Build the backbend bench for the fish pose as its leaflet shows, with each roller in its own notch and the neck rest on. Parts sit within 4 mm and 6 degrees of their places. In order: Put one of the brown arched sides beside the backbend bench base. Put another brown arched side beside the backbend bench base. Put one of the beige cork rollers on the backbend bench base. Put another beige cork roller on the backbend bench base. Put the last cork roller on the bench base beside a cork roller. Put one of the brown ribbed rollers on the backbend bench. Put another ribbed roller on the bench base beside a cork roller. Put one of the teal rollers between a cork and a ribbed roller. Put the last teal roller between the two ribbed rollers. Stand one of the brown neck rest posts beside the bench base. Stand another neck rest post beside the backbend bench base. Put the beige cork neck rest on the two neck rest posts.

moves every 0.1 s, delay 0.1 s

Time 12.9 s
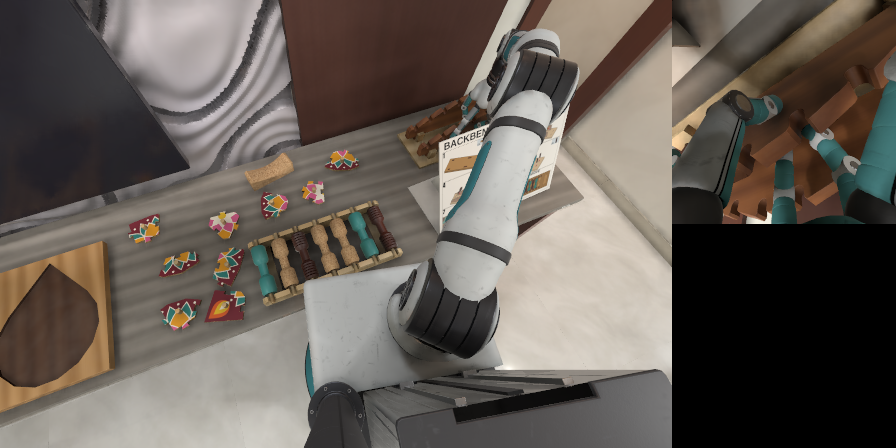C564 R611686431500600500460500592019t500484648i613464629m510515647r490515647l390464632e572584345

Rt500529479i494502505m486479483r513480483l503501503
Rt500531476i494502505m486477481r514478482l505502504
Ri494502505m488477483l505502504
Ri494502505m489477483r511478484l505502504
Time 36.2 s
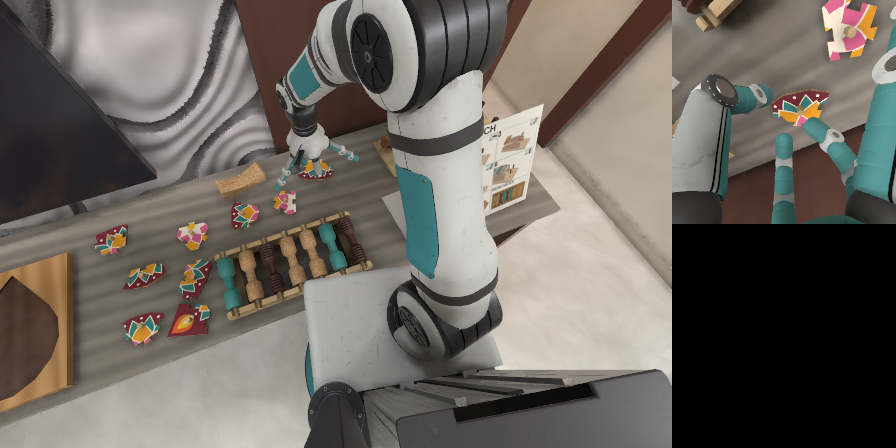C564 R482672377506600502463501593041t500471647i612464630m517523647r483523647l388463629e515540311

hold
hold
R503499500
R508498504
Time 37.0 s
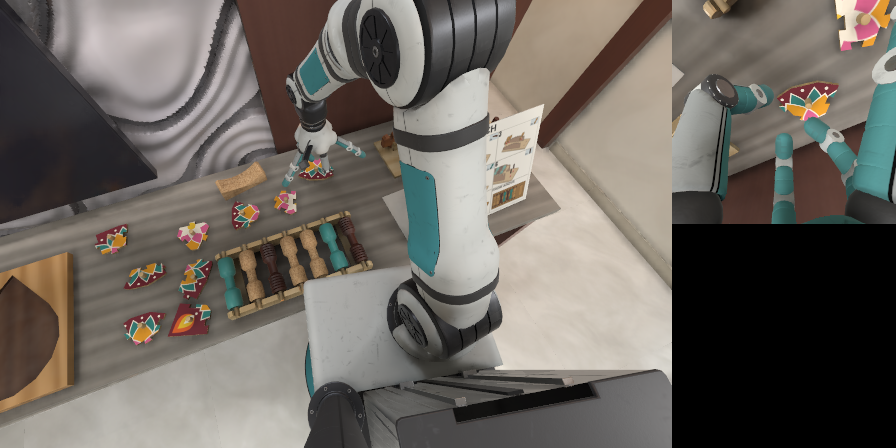C564 R491671383505600502463501593041t500471647i612464630m517523647r483523647l388463629e520540314

R546496528
R547495528
R547496528500500500500
R547496529500499501500
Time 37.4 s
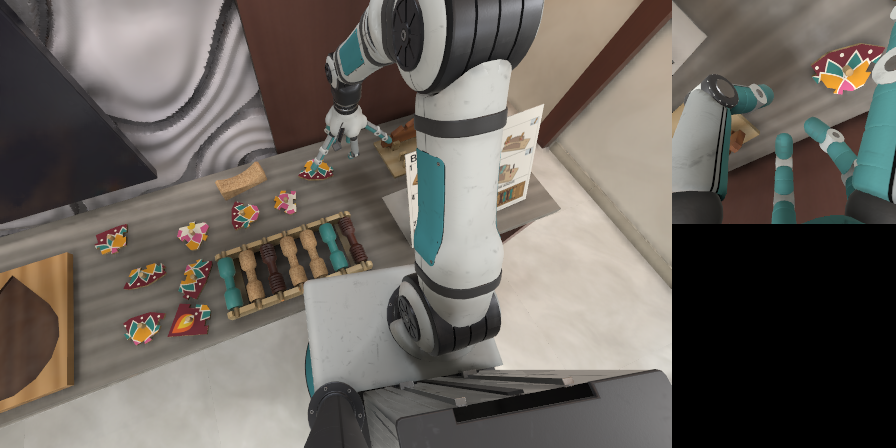C564 R508670394504600501463501593041t500471647i612464630m517523647r483523647l388463629e526541318

R547496528
R547495528
R547496528500500500500
R547496529500500501500
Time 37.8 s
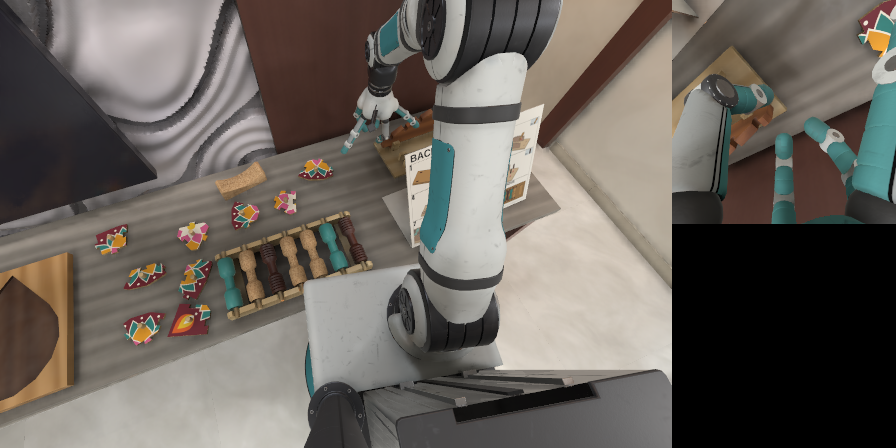C564 R528669406503600501462501592041t500471647i612464630m517523647r483523647l388463629e534545324

R546496529
R546496528
R547496528500500500500
R547497528500500501500
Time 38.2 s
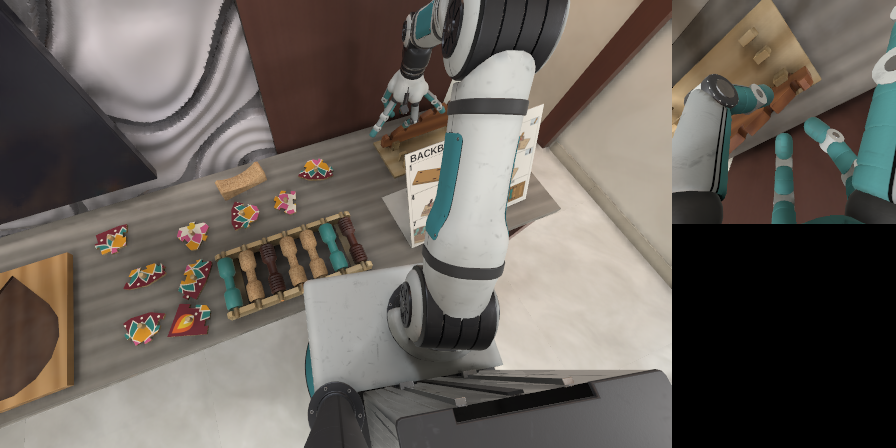C564 R548667419502600500462501592041t500471647i612464630m517523647r483523647l388463629e542552332

R546498528
R544500527
R541502525501500500500
R534505521
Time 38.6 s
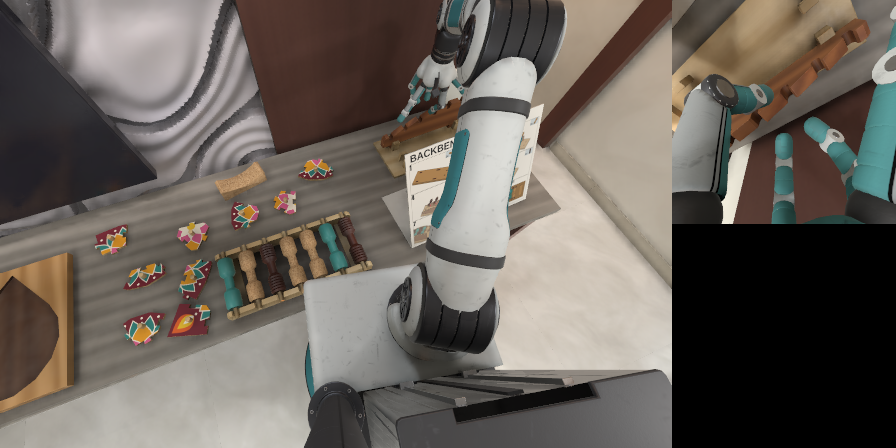C564 R569667432500600499461501592041t500471647i612464630m517523647r483523647l388463629e551563340

R527507516
R518510511
R510511506
R505507502
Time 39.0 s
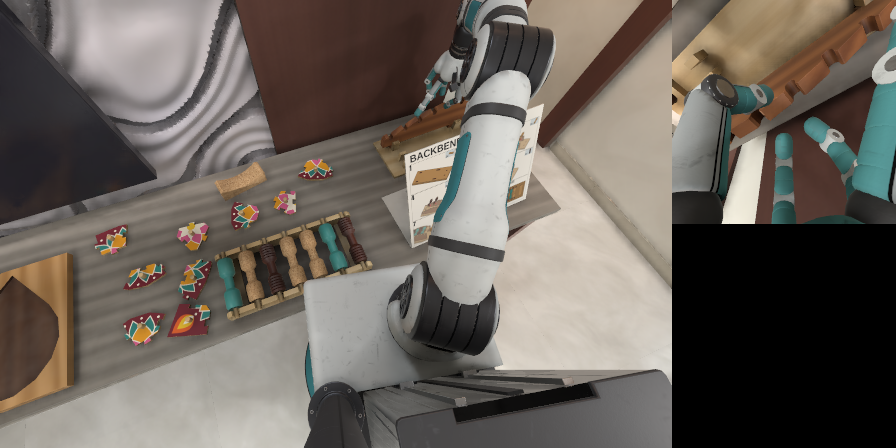C564 R581670440500600500461500592041t500471647i612464630m516523647r483523647l388463629e557574346

hold
hold
hold
hold
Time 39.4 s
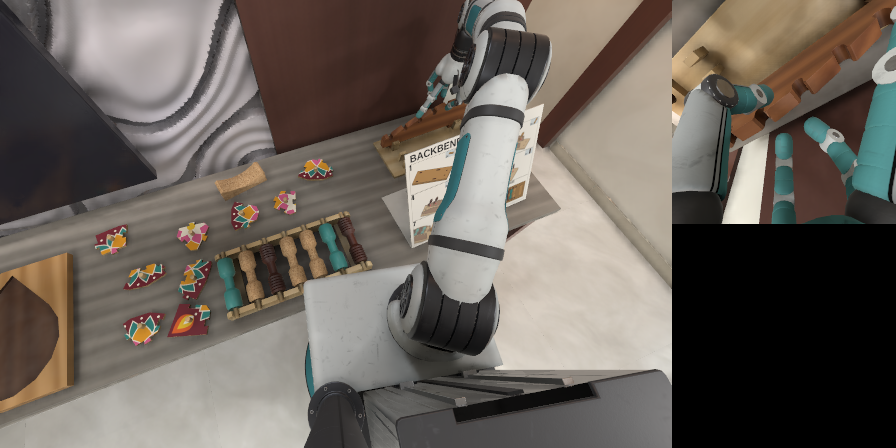C564 R582672440500600500461500592041t500471647i612464630m516523647r483523647l388463629e558576347

hold
R499499499
R498499499
hold
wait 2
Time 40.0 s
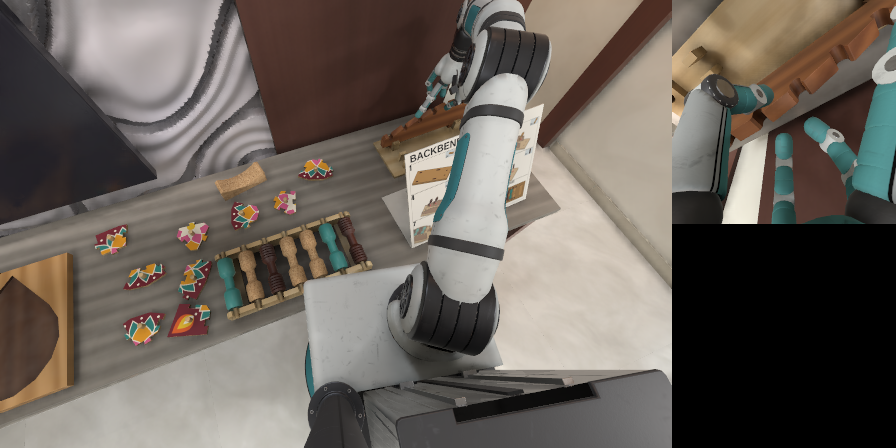C564 R582673440500600500461500592041t500471647i612464630m516523647r483523647l388463629e558576347

R499507498t500504500i501500499m498497500r502497500
R498516498t500505500m497496500r503495500
R498522498499499501500t500505500m497496500r503495500
R500523499t500505500m497496500r503495500
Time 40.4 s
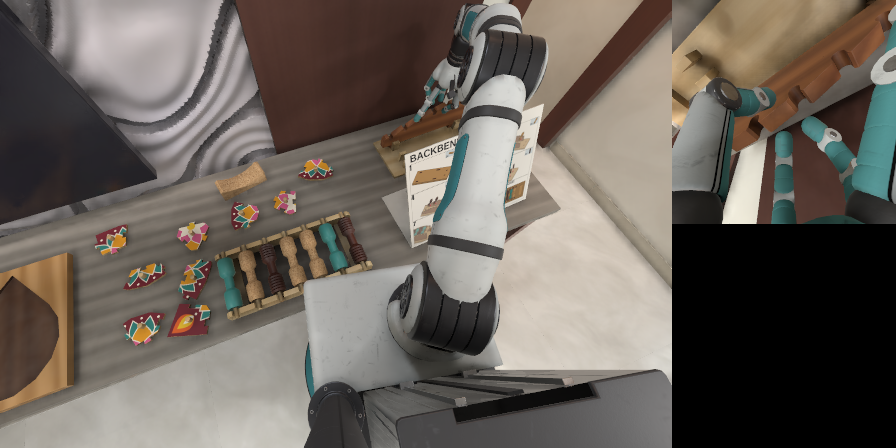C564 R581677440500600500461500592034t500475647i611464631m515520647r485520647l388463629e558577347

R500521499t500505500m497496500r504495500
R500516499t500505500m497496500r504495500
R500508499t500505500m497495500r504495500
Rt500505500m497495500r504495499
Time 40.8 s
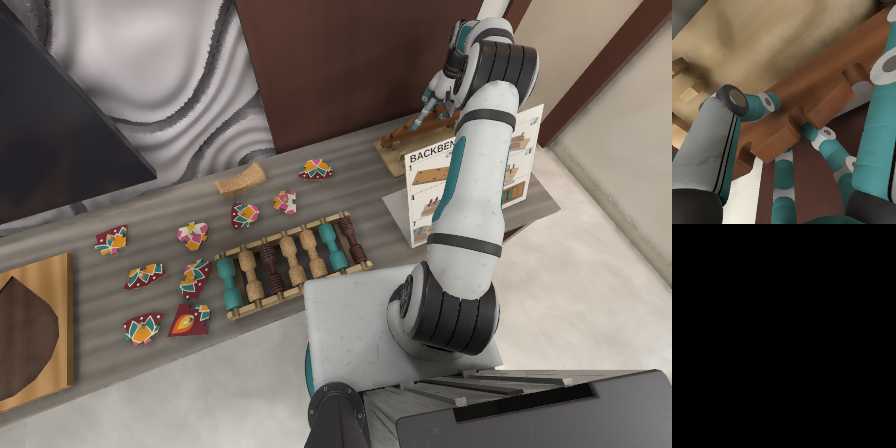C564 R581686440499600499461500592020t500482647i610464632m511515647r490515647l388463629e559582350

Rt500501500m497495500r501499499
Rt500506497m497495497r504494497
Rt500518489i499500500m491487490r510485490l504502504
Rt500529479i497501503m486480482r515478482l506502505
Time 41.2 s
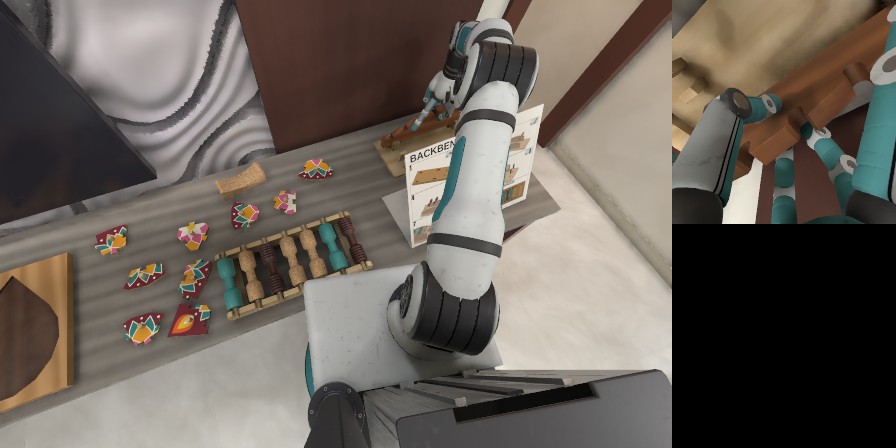C564 R581686440499600499461500592016t500483647i610464632m509513647r492513647l388463629e559582350

R500497499t500531476i495502504m486478482r515476481l506502505
R500488499i495502504m488479483r513477481l506502505
R500477499i495502504r512476482l506502505
R500469499i494502504m489478484l506502504
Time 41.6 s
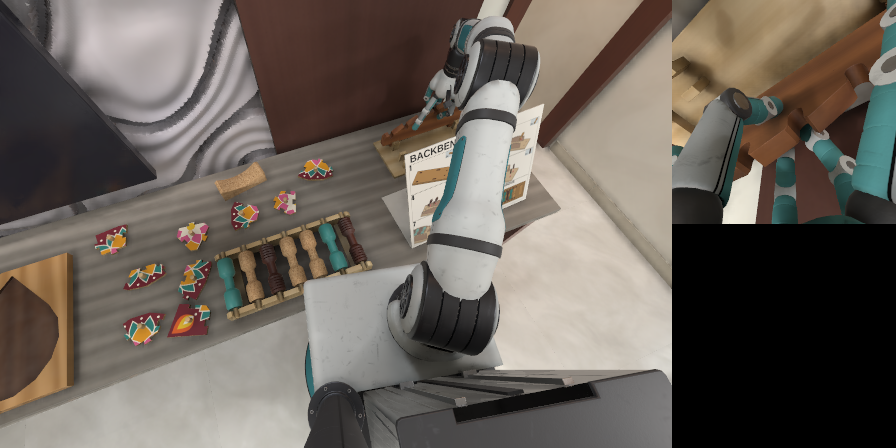C564 R581684440499600499461500592012t500485646i604467637m506512645r494512646l395466635e558582349

R499466498l506502504
R493470494l506502504
R486477488i495501503m490478484r511476482l507502504
R476483479i495501503l507502504
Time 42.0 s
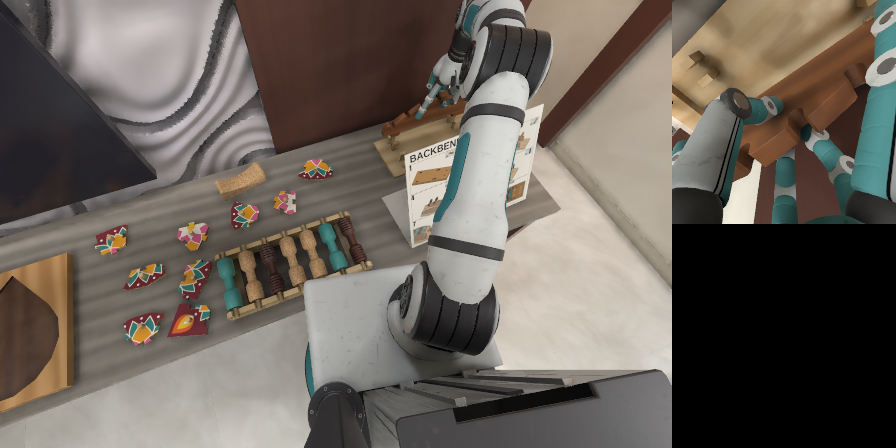C564 R579671438499600500461500592012t500485646i598468641m506512645r494512646l402468641e557574346

R468487471m490477484r511475482l506502503
R462491466l505502503
R459495464
R458497464
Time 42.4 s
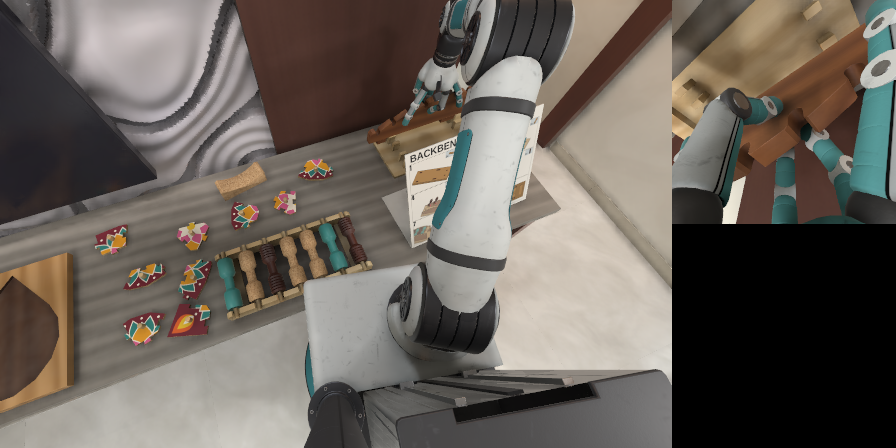C564 R565667426500600500461500592012t500485646i594469643m507512645r494512646l409470645e551559338

R458498464i499501500m491477484r510475482
R458499463
R459499463i498501501r509474482
R459499463i497501501m492477484
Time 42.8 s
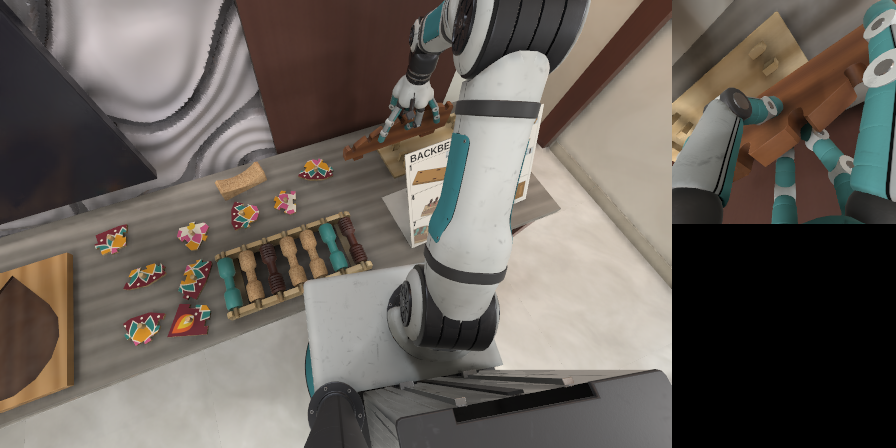C564 R544667408500600500461500592012t500484646i593470644m507512645r494512646l411471645e541546325

R459499463500501500500
R459499464
R459499464
R459500464499500501500
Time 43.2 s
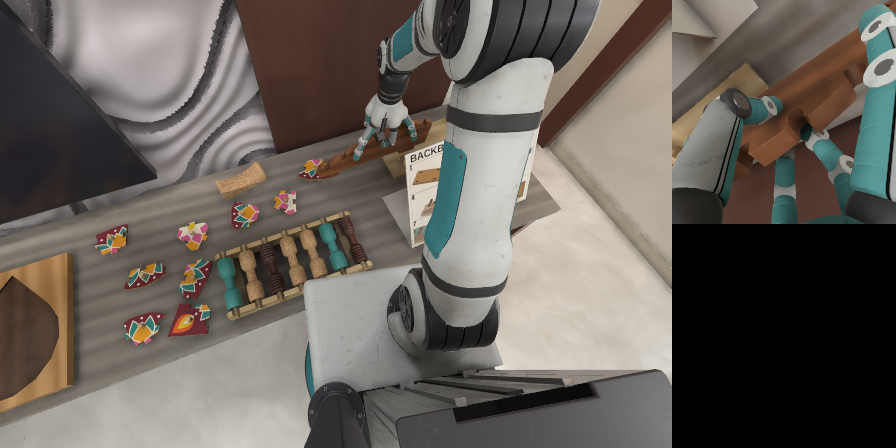C564 R528668395500600500462500592012t500484646i590471645m507512645r493512646l411471645e535540317

R459500463
R459499463i499500500m493476484r508474482
R459499464
R459499464
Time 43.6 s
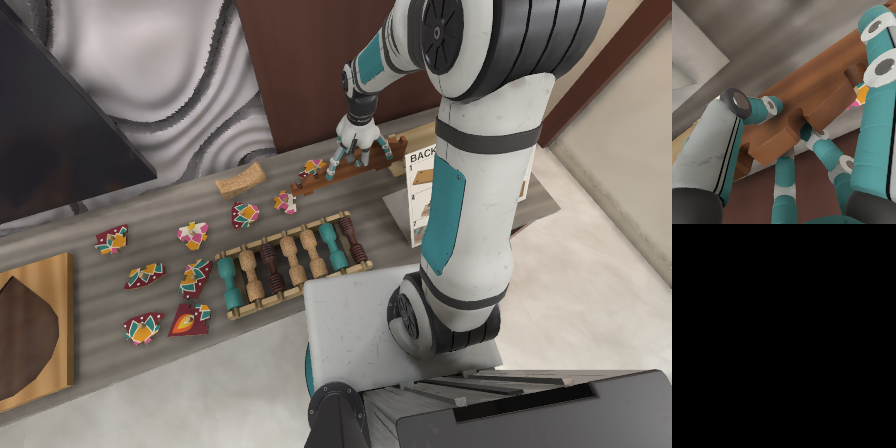C564 R509668379500600500462500592012t500484646i589471645m507512645r493512646l411471645e529536309

R459499464
R459500464500501501500m494476485r507474483
R460500464
R460499464
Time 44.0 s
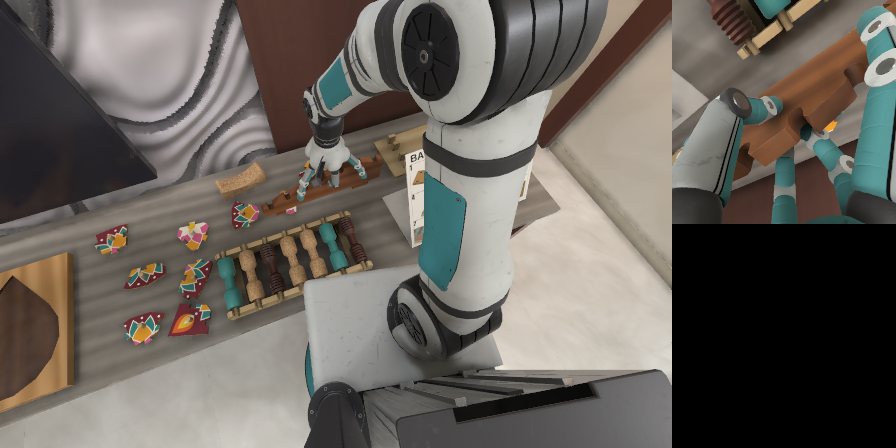C564 R488669361500600500462500593012t500484646i589471645m507512645r493511646l411471645e523533299

R462499466
R467499470
R473499476t500531476m495476485r506474483
R481499483
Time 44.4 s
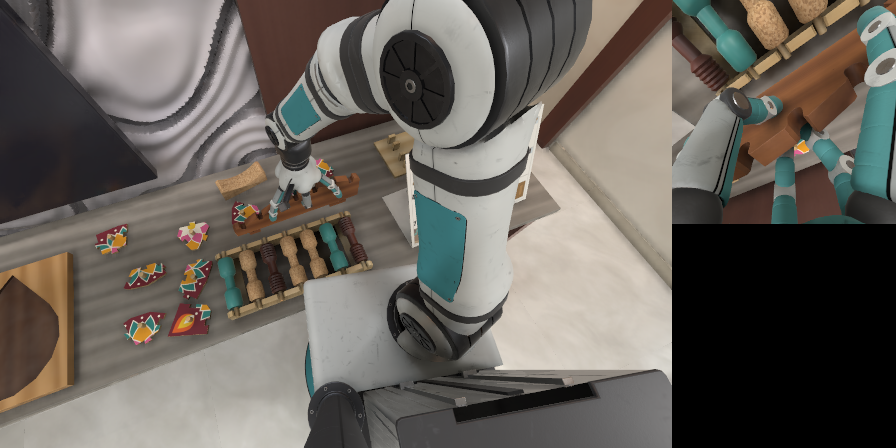C564 R473669348500600500462500593012t500484646i589471645m507511645r493511646l411471645e519532295

R488498489
R494498494
Rm496476485r505474483
hold
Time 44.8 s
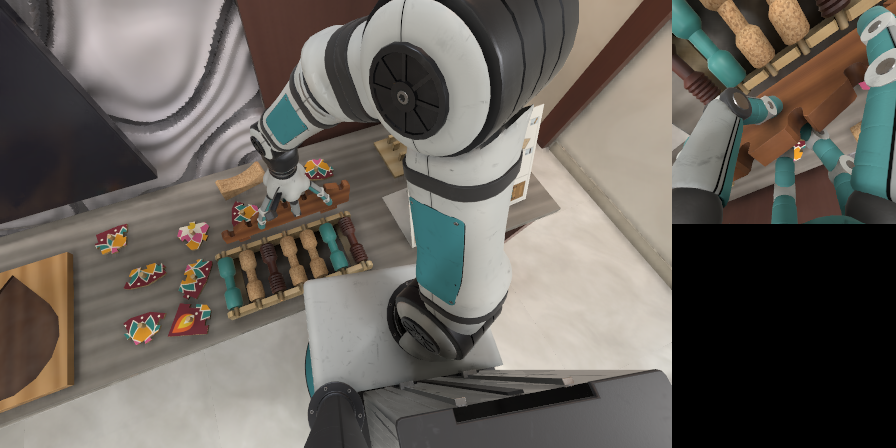C564 R470670345500600500463500593012t500484646i589471645m507511645r493511646l411471645e517532294

hold
hold
Rm497476486r504473484
R502498500
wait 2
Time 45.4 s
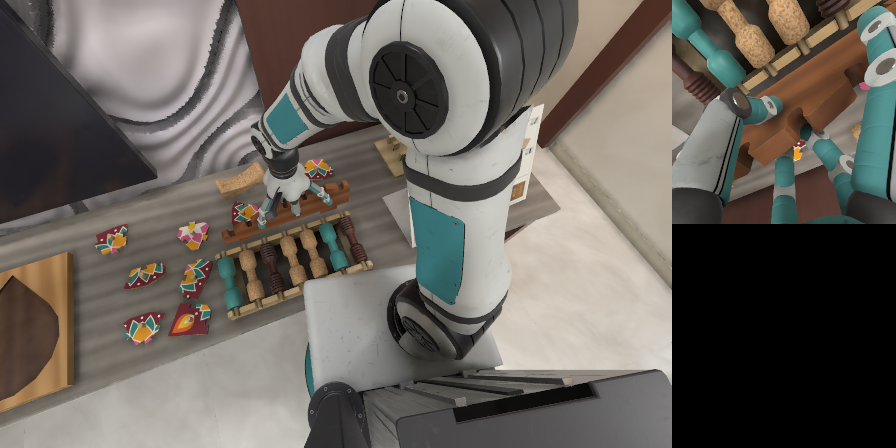C564 R470670346499600500462500593012t500484646i589471645m507511645r493511646l411471645e517532294

hold
Rm498476486r503473483 B500501500
B499504500
R501498499 B498508500
B498511500
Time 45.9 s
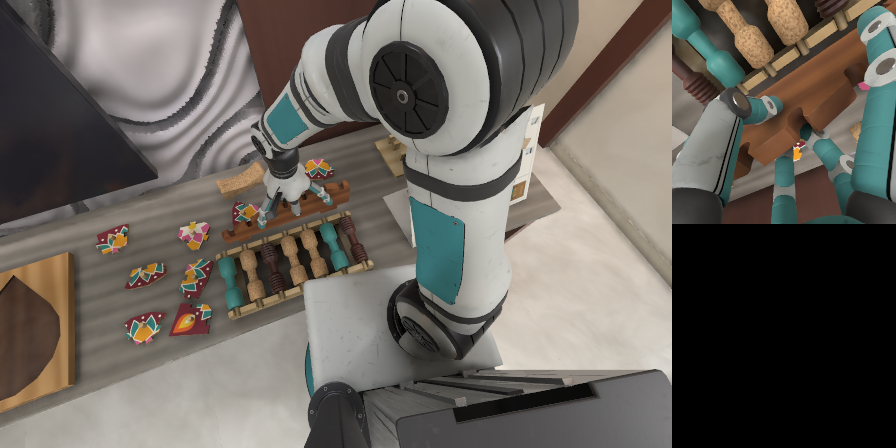C564 R470670345499600500462500593012t500484646i589471645m507511645r493511646l411471645e517533294

Rm499476486 B497515500
B496520500
B495524500
B495527500
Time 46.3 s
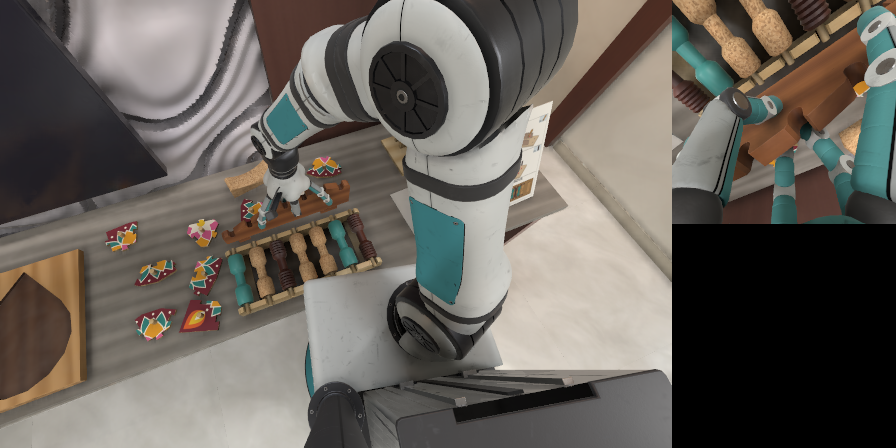C564 R469670345499600500462500593012t500484646i589471645m507511645r493511646l411471645e518533294

Rt500532475m500477487r502473484 B494530500
B493533500
B492537500
B492540500
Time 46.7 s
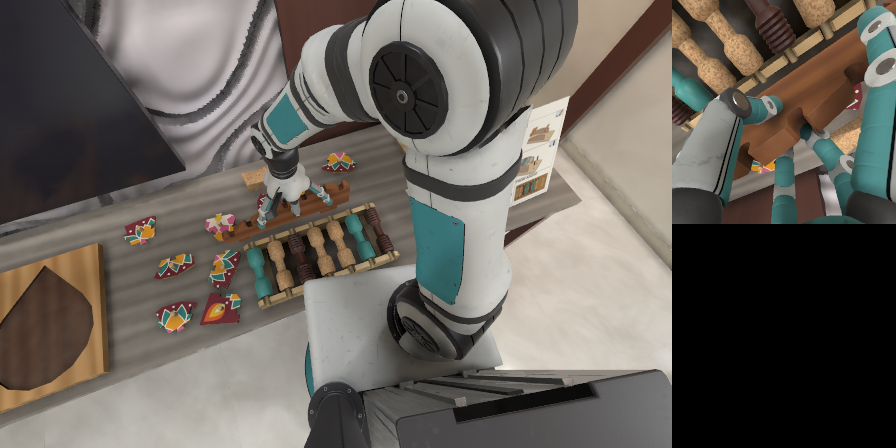C564 R470670345499600500462500593012t500484646i589471645m507511645r493511646l411471645e519533295

B491543500
B491546500
B490548500
Rm501477488r501473484 B490550500
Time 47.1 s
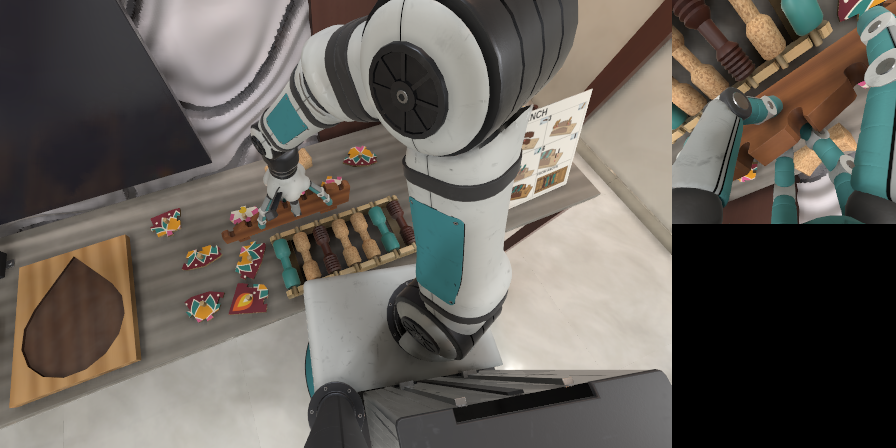C564 R470670345499600500462500593012t500484646i589471645m507511645r493511646l411471645e520533295

B489552500
B489554500
B489556500
B489557500
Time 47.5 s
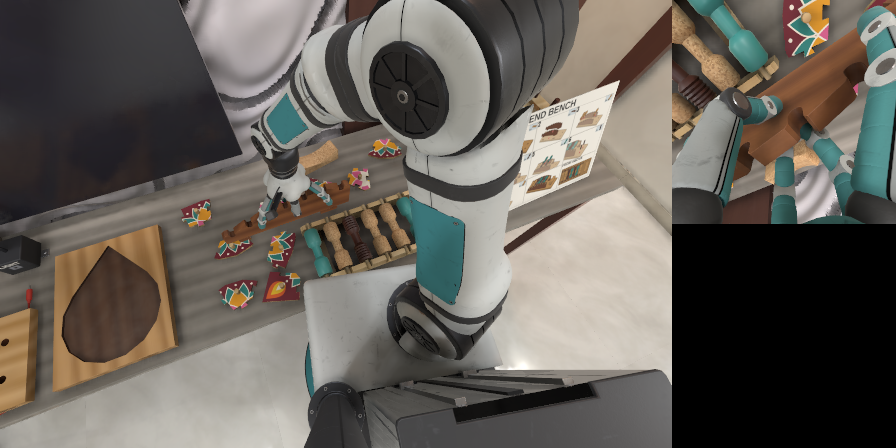C564 R470670345499600500462500593012t500484646i589471645m508511645r493511646l411471645e520532295

Rm502477488r500473484 B488558500
B488558500
B488559500
B488559500
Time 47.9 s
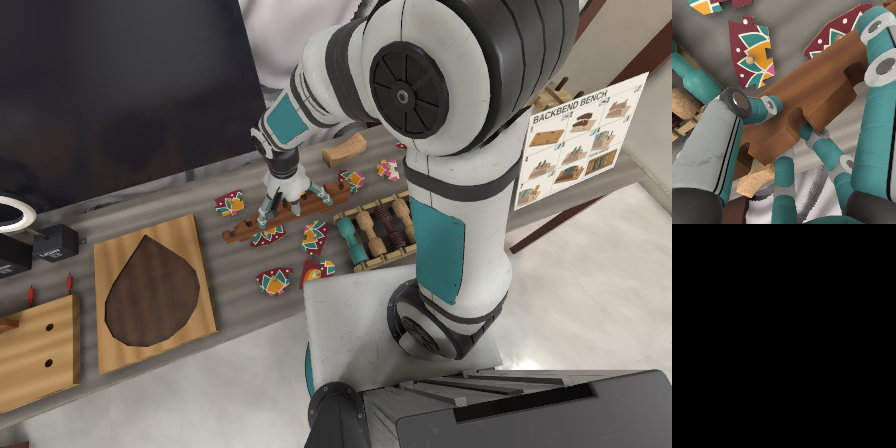C564 R470670345499600500462500593012t500484646i589471645m508511645r493511646l411471645e517532294

B488559500
B488559500
Rt500532474m503477488r499473484 B488559500
B488558500
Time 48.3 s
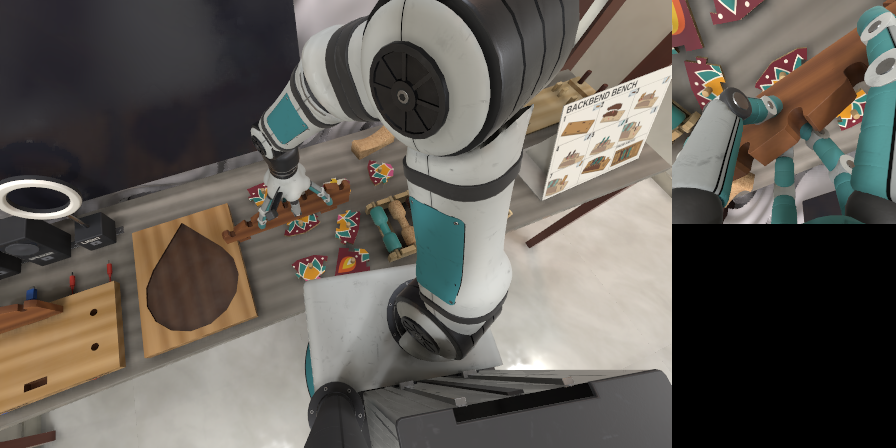C564 R470670346499600500462500593012t500484646i589471645m508511645r493511646l411471645e518532294

B489556500
B489554500
B489553500
Rm504477489r498473485 B489551500
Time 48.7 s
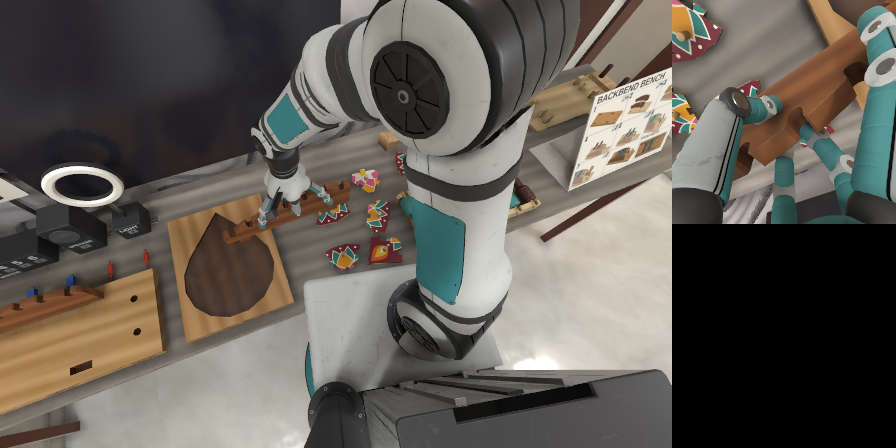C564 R470670345499600500462500593012t500484646i589471645m508511645r493511646l411471645e520532295

B490549500
B491547500
B491545500
B491541500
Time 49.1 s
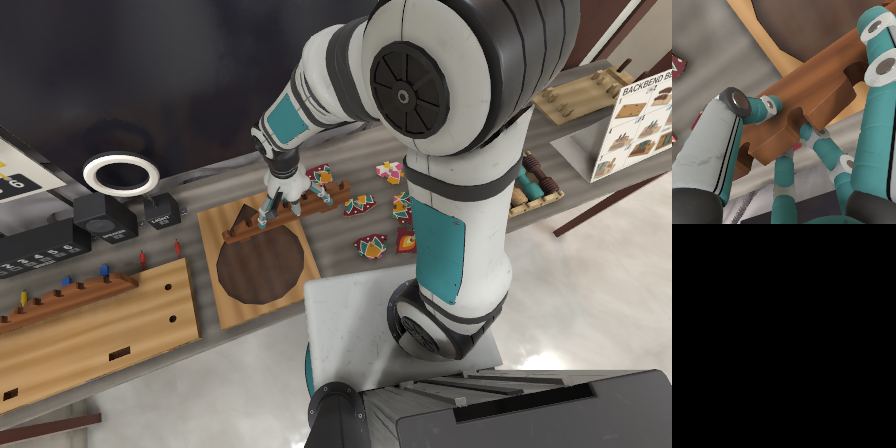C564 R470670346499600500462500593013t500484646i589471645m508511645r493511646l411471645e520532295

B492538500
B493535500
B494532500
B494529500
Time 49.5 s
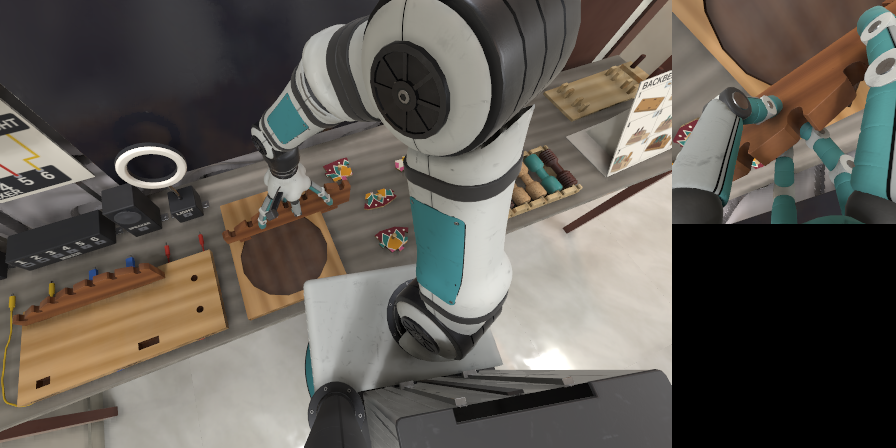C564 R470670346499600500462500593013t500484646i589471645m508511645r493511646l411471645e520532295

Rt500533474m505477489r497473485 B495525500
B496521500
B496517500
B497513500
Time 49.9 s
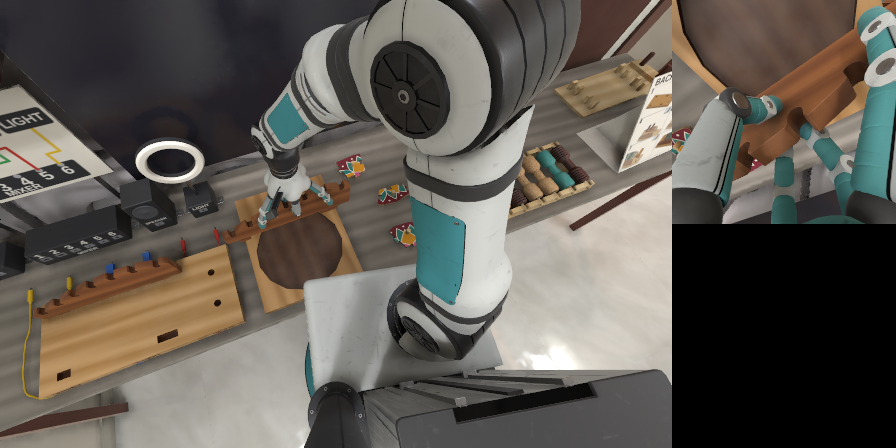C564 R470670346499600500462500593013t500484646i589471645m508511646r493511646l411471645e518532294

B498510500
B499506500
hold
hold
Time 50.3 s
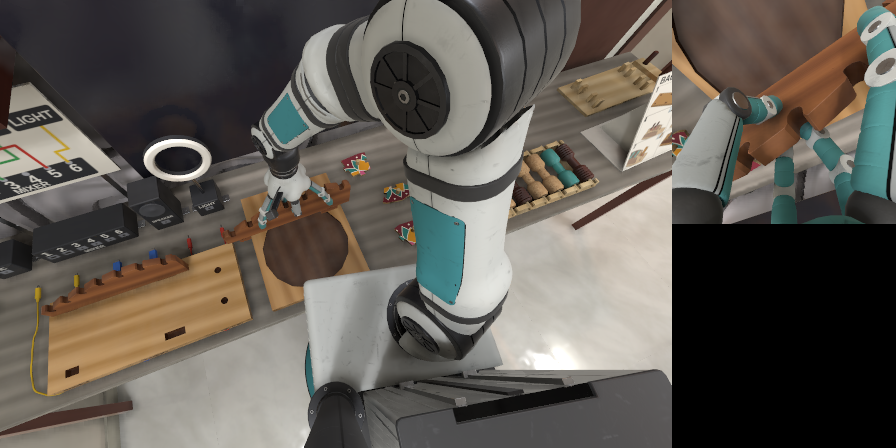C564 R470670346499600500462500593013t500484646i589471645m508511646r493511646l411471645e518532294

R495498494
R487498488
R478498480
R471498473t500533473m506477489r496473485
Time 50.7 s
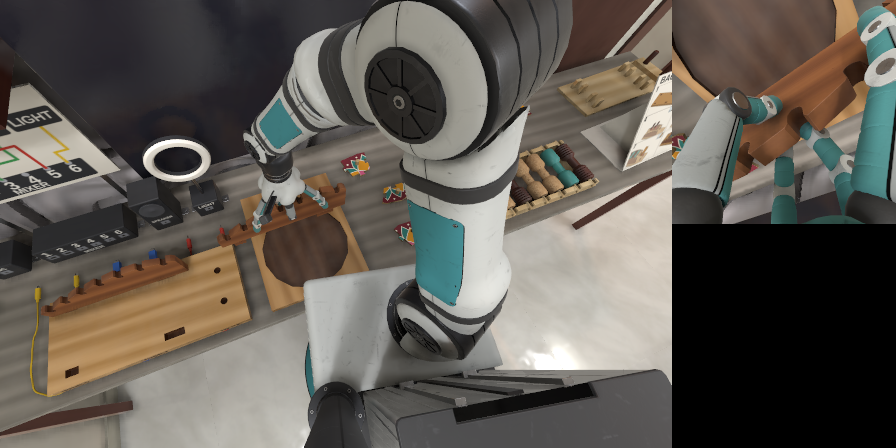C564 R466670342500600500462500593013t500484646i589471645m508511645r493511646l411471645e516533293

R466498469
R463498467
R462498466
R461498466
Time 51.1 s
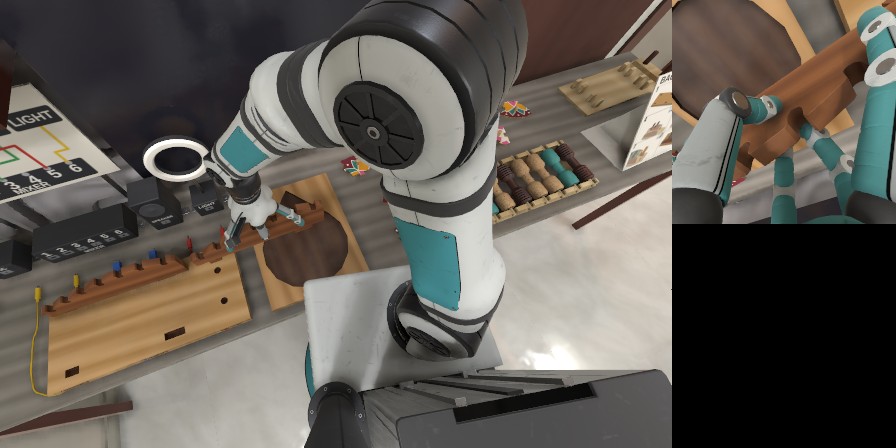C564 R450670329500600500462500593013t500484646i589471645m508511646r492511646l411471645e511533290

R462499465499501500500
R462498465
R462498466
R461498466
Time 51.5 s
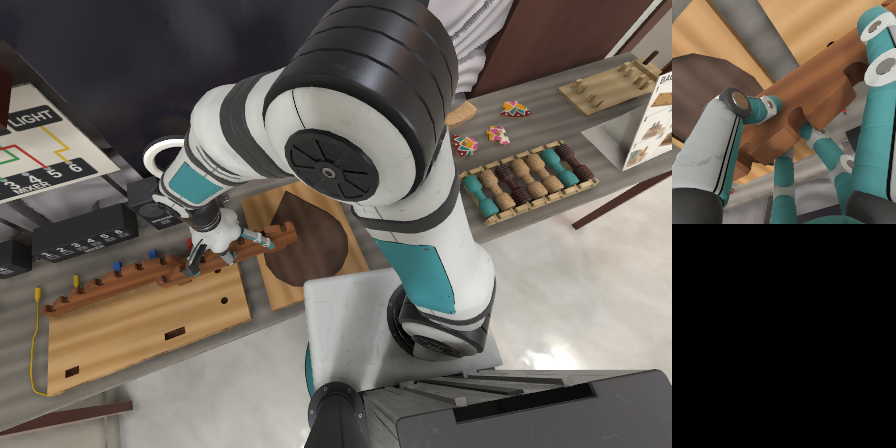C564 R433670314501600500463500593013t500484646i589471645m508511646r492511646l411471645e502536287

R462498466
R462498466
R462498467
R462498467
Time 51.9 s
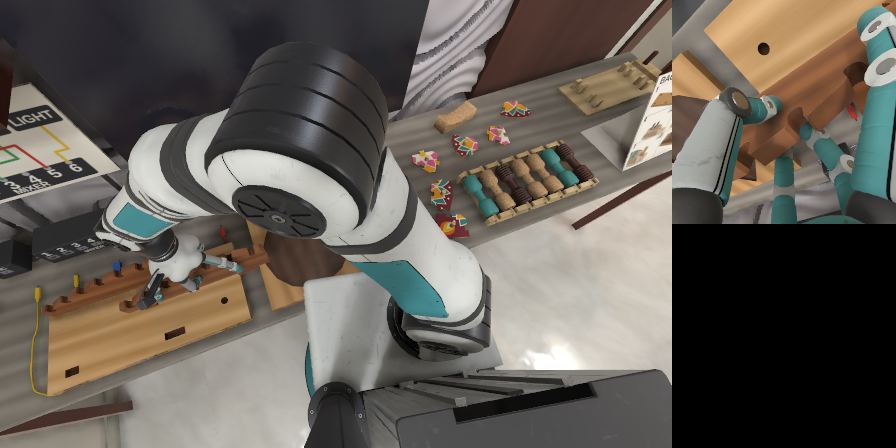C564 R415670299501600500463500593013t500484646i589471645m508511646r492511646l411471645e493540282

R462498466499501501500
R462498466m507477489r496473486
R462499467
R462500467500500500500
